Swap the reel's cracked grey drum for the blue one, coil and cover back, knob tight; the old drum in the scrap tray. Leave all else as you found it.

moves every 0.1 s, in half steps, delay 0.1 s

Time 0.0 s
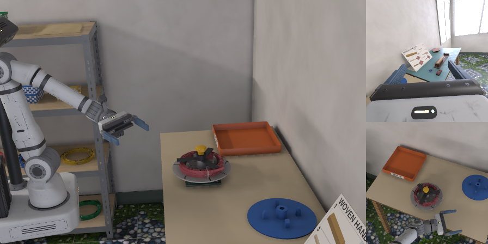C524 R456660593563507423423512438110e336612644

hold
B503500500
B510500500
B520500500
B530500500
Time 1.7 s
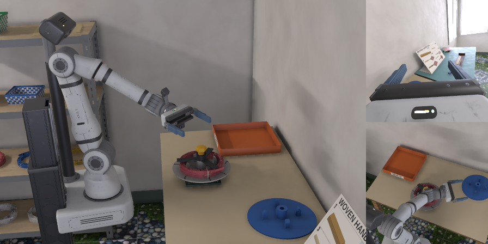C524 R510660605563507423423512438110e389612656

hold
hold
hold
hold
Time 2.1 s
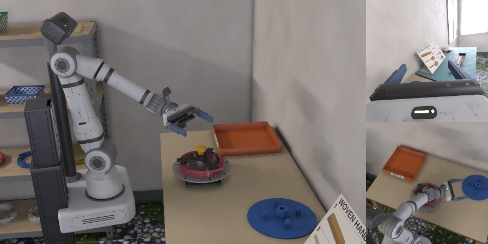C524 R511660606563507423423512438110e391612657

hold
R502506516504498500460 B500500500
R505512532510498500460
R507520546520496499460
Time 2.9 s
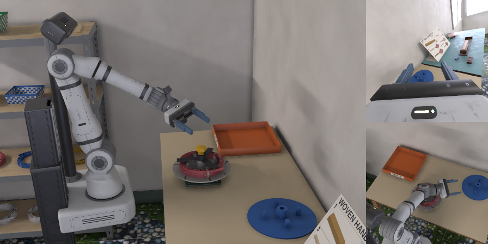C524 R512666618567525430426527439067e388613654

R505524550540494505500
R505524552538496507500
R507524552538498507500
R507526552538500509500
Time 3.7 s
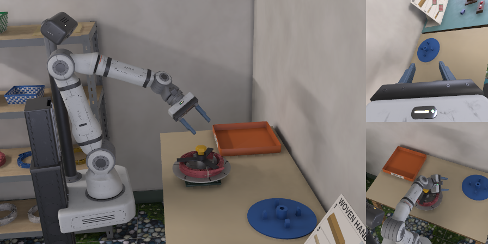C524 R514676639563564456422548459061e388613652

R503528554536506517500
R502528556535508519500
R500528556533510521500
R502530556531510523500
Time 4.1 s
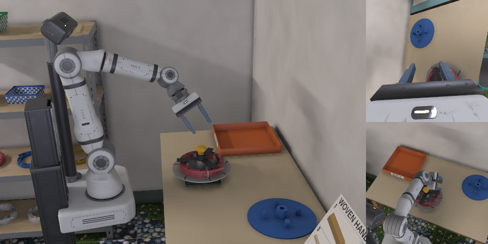C524 R515682650552581471415546474061e394612652

R502530556531510525500
R499530554529512525500
R497530554525512527500
R497530554523514529500
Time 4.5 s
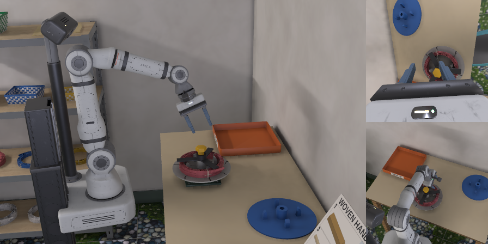C524 R515688662535593485406534490061e404610654

R499532554521514531500
R497534552519516531500
R497538550515514532500
R499546544511512528500
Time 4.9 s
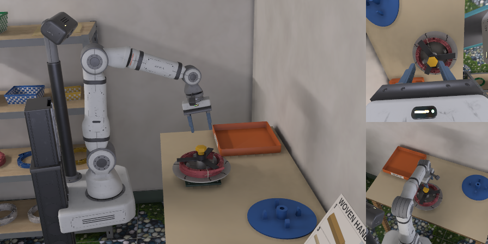C524 R514694673513599496401513504061e418610656

R499554536507510522500
R499544520
R498526508
R498510500
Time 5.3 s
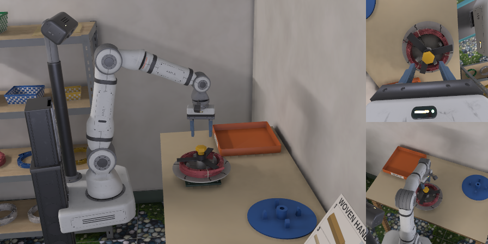C524 R514704679500600500400500510061e429611659

hold
hold
hold
R500500500500546500496
R502500500502590502500
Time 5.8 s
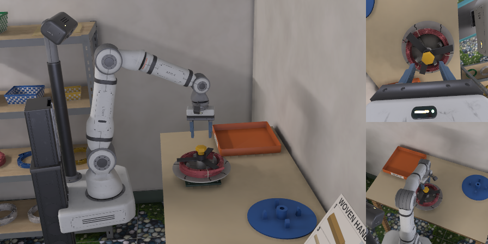C524 R514705679500600500400500510061e430611659

R502500500502614500500
R500500500500614500500
R498498500500614500500
R500498500500616500500
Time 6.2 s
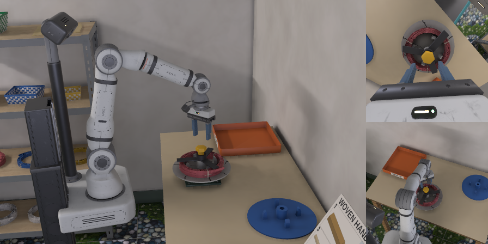C524 R514705679500600500431500572057e430612659

R500500500500616500500
R500500500500614500500
R500500500502614500500
R500500500502616500500
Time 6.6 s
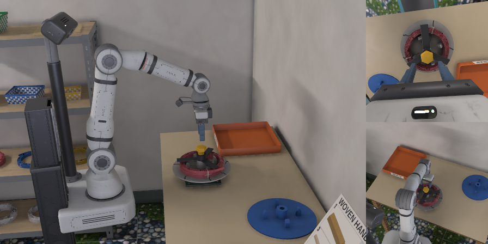C524 R514705679500600500505500600057e430612659

R500500500502616500500
R500500500500614500500
R500500500500614502500
R500500500500616502500
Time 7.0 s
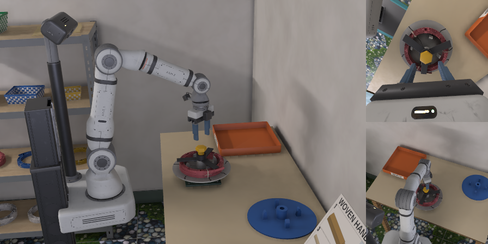C524 R514705679500600500576500565057e430611659

R500500500500616500500
R498498500500612498500
R498498500500596500500
R500502500500576500496
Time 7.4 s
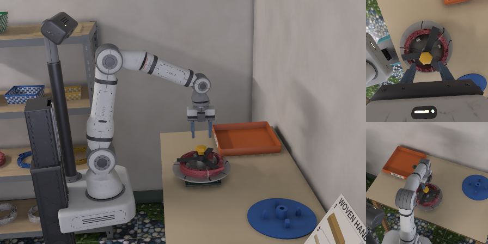C524 R514705679500600500599500490057e430612659

R500512500500544500500
R496526500
R496546500
R496564500
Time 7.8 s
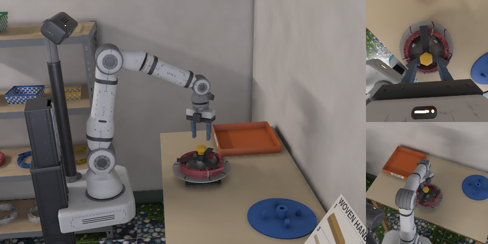C524 R514707679500600500590500456053e431612659

R498566500
R498558500
R500538500
R500520500
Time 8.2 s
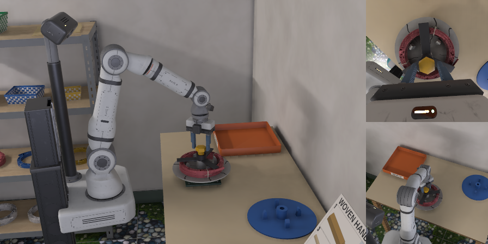C524 R513720679499600500590500456053e436613661

hold
hold
R500500500500500500460
R500500500500500500460
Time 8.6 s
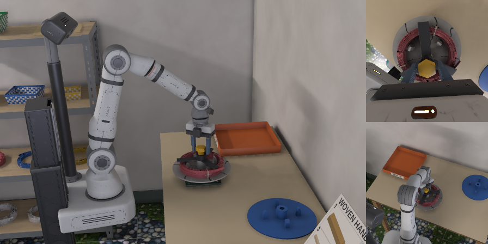C524 R513722679500600500590500456053e437613661

R500500500500500500460
R500498500500500500460
R500498500500500500460
hold
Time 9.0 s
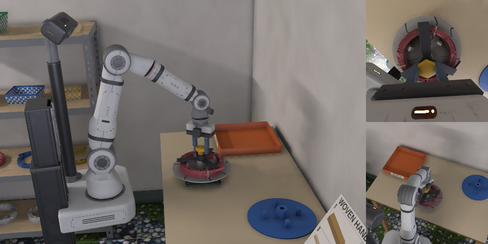C524 R513722679500600500590500456038e437613661

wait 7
R500496500
hold
hold
R500496500500454500500
R500496500500408500500
R500496500500384500500
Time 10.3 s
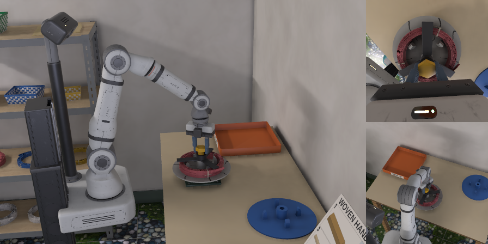C524 R513722679499600500597500475038e437613661

R500496500500382500500
R500496500500382500500
R500496500500382500500
R500496500500382500500
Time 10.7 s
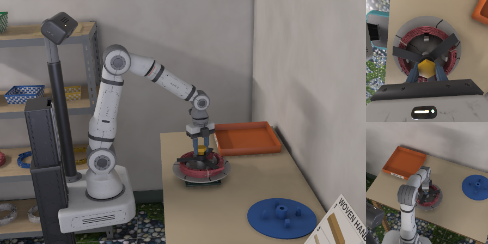C524 R513722679500600500584500555038e437613661

R500496500500382500500
R500496500500382500500
R500496500500382500500
R500496500500382500500
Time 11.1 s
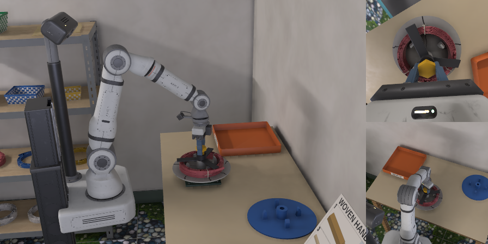C524 R513722679499600500516500599038e437613661

R500496500500382500500
R500496500500382500500
R500496500500382500500
R500496500500382500500
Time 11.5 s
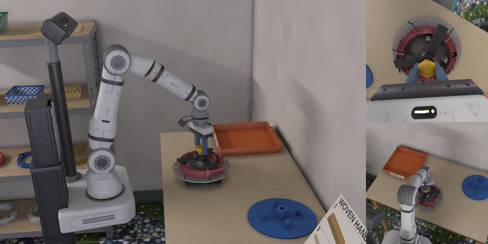C524 R513722679499600500438499578038e437613661

R500496500500382498500
R500496500500382498500
R500496500500382498500
R500498500500380498500
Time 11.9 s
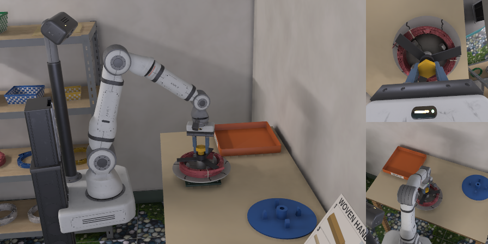C524 R513722679499600500400499506038e437613661

R500498500500380498500
R500498500500382500500
R500498500500386500500
R502498500500398498500
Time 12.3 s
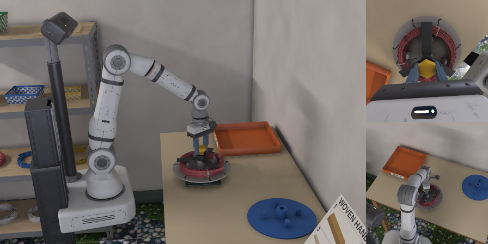C524 R513722679499600500429499430038e437613661

R502498500500416500513
R502498500500450500500
hold
R500498500
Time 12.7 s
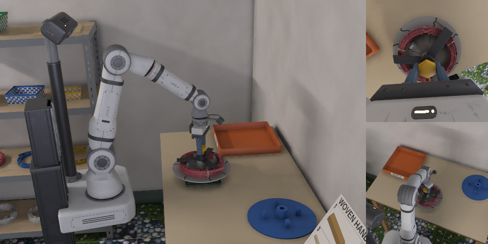C524 R514722679499600500470500405046e437613661

R498500500500500500500
hold
hold
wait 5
R500500500500546500500
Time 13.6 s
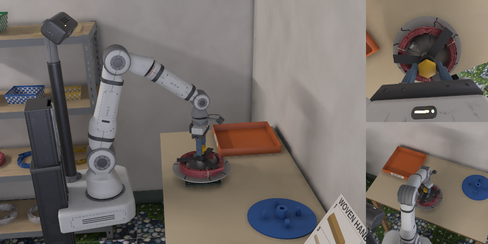C524 R513722679499600500470500404051e437613661

R500500500500592500500
R500500500500616500500
R500500500500618500500
R500500500500618500500
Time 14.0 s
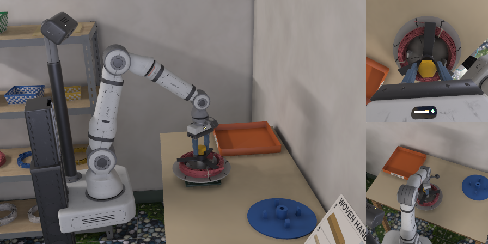C524 R513722679499600500421500439051e437613661

R500500500500618500500
R498498500500618500500
R498498500500618500500
R500500500500618500500
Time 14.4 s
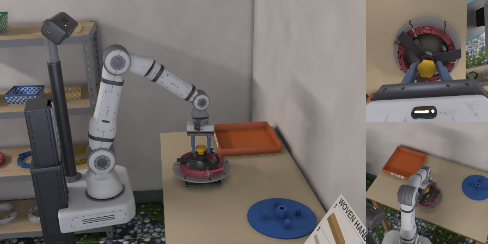C524 R513722679500600500402500518051e437613661

R500500500500618500500
R500500500500618500500
R500498500502618500500
R500500500502618500500
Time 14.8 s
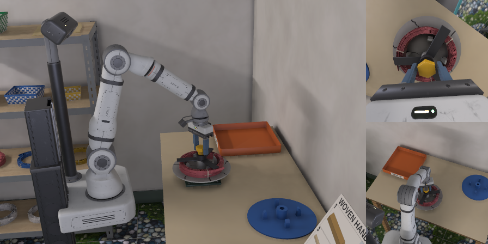C524 R513722679500600500447500585051e437613661

R500500500500618500500
R500500500500618500500
R500498500500618500500
R500498498500618500500
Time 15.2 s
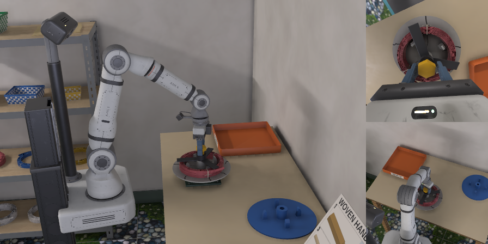C524 R513722679500600500528500596051e437613661

R500498500500618500500
R500500500502618500500
R500500500502618500500
R500500500500618500500
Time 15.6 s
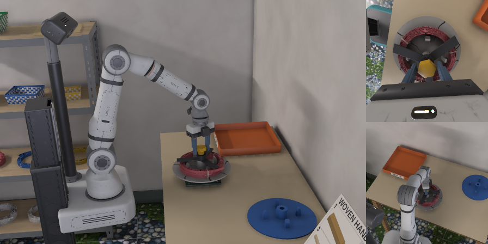C524 R513722679500600500590500544051e437613661

R500500500500618500500
R500500500500618500500
R498498500500614500500
R500498500500600500500
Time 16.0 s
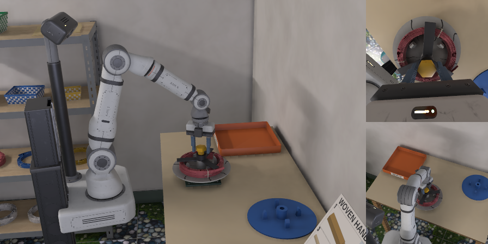C524 R513722679500600500593500463051e437613661

R500500500500578500500
R500500500502546500500
hold
R500498500500502500500
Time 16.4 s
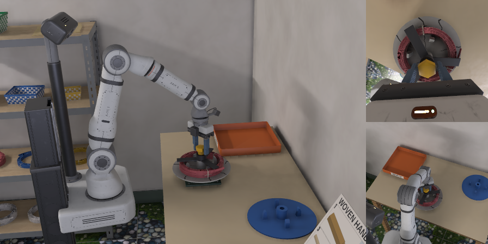C524 R513722679500600501566501425051e437613661

R500500500498498500460
R500500500500500500460
R500500500500500500460
R500500498500500500460
